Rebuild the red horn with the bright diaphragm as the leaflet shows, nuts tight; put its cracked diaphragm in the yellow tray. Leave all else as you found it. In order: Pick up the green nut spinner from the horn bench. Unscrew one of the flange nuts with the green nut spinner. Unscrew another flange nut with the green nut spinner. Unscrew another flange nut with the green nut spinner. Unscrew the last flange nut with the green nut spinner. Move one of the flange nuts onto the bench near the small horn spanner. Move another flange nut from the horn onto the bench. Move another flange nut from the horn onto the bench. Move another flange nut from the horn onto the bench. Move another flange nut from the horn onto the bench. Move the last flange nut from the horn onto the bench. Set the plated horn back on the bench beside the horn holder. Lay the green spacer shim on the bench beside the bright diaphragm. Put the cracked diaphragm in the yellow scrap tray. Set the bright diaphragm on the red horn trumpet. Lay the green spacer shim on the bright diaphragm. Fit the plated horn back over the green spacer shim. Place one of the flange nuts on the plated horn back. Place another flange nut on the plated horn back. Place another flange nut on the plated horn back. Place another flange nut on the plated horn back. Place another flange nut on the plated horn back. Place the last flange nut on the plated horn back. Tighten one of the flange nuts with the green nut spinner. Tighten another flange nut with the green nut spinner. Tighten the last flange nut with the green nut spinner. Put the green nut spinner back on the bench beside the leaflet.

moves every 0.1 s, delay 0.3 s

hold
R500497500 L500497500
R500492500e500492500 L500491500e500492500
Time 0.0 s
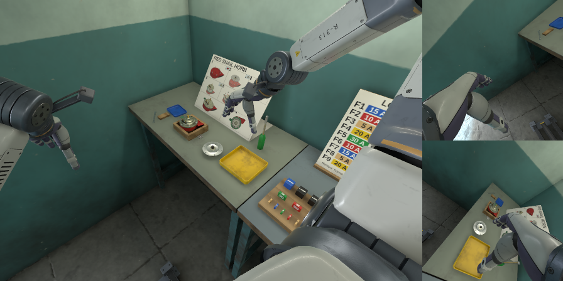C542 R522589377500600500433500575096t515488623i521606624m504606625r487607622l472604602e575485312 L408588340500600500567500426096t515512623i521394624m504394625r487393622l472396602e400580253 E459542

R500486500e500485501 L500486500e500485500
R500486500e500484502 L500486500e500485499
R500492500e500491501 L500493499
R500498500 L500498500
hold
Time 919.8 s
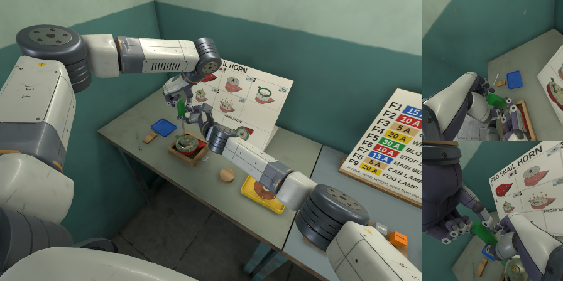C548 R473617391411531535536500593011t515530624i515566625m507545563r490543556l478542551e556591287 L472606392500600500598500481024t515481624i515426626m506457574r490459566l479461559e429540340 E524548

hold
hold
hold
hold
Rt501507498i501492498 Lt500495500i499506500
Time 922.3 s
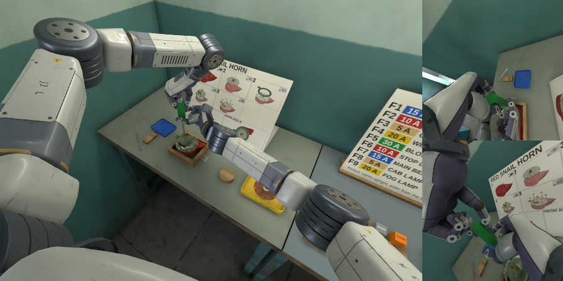C548 R473617391411531534536500593022t515521624i515573625m507543574r490541566l478539559e556591287 L472607392500600500600500495012t515474624i515438625m507456566r490459558l479460552e436538342 E524548

L500500500500557500500
L501500500500557500500
L501500500500557500500r499499499l500499500e456505477
L500500501500556499500
L500500501500550499500
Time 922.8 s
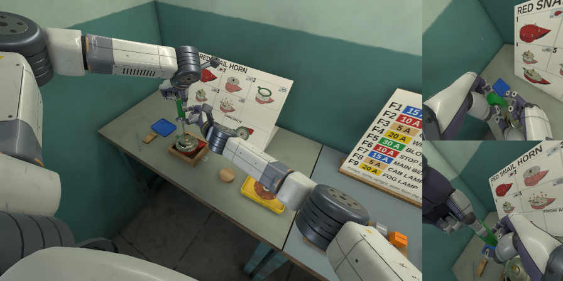C548 R473617391411531534536500593022t515521624i515573625m507543574r490541566l478539560e556591287 L472606392500600500551500414012t515474624i515438625m507455563r490458556l478459551e416534335 E524548

L500501501500546499500e476505483
L501501501500542499500
L501501501500538499500
L500501501500536500500
L500500501500536500500e498512500
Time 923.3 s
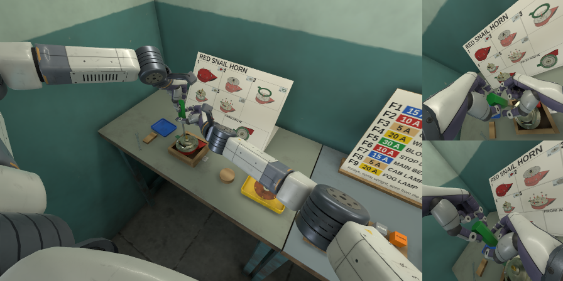C547 R473617391411531534536500593022t515521624i515573625m507543574r490541566l478539560e557591287 L473606392499600500462499407012t515474624i515438625m507455563r490457556l478458551e398537324 E524548

L500500500500536500500e501518503
L501500500500537499500e505523507
L501500499500540499500e510526511
L501501499500546500500
L500500499501552500500
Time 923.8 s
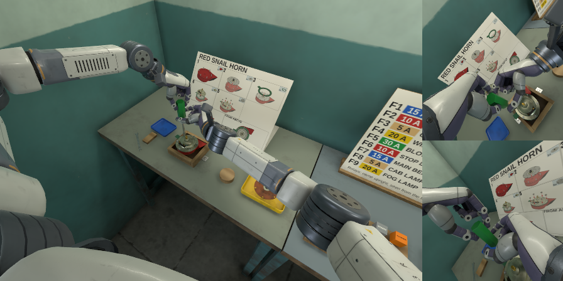C548 R473617391411531534536500593022t515521624i515573625m507543574r490541566l478539560e557591287 L473606392499600500415499448012t515474624i515438625m507455563r490457556l478458551e396542323 E524548

L501500499500556500500
L501500499500558500500
L501500499500557500500
L500500499500550500500e555496522
L500500499500531501500
